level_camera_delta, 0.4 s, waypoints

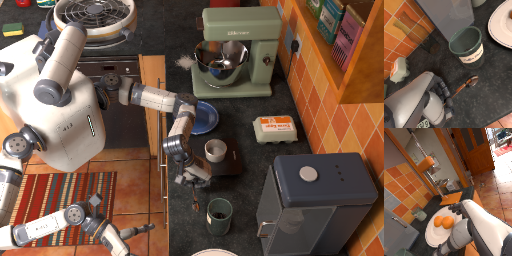R -98 960 429, 91 37 18, 19 1 -98, 96, tips 15 -12 123, 21 106 124, 4 106 125, -13 107 122, -28 104 102. L 15 1059 684, -23 97 3, -97 -23 -5, 0, tips 18 -33 106, 20 -53 107, 6 -36 91, -11 -45 93, -21 -41 55. Camera 1112, 1 75 67, 100 -1 0

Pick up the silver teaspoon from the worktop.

R500500500t500500500 L472499486501477514500t500499499i500504498m500500500r500499499l500500500
